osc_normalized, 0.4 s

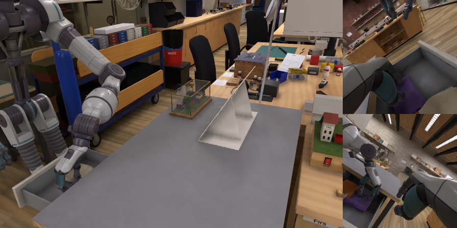R 376 -420 953, 52 1 -85, 85 1 52, 24, tips 21 36 153, 30 80 155, 6 80 154. L 525 -273 794, 0 0 -100, 3 100 0, 25, tips 21 -36 153, 30 -81 154, 6 -81 154. Base. Camera 1278 -838 1506, -41 80 -44, 90 44 -3

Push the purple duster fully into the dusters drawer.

[0.000, 0.000, 0.000, 0.000, 0.000, 0.000, 0.60, 0.000, 0.000, 0.000, 0.000, 0.000, 0.000, 0.000, 0.000, 0.000, 0.001, -0.004, -0.158, 0.000, 0.000, 0.000, 0.73, 0.000, -0.007, 0.004, 0.000, 0.009, 0.002, 0.000, 0.006, 0.004, 0.000, 0.000, 0.000]
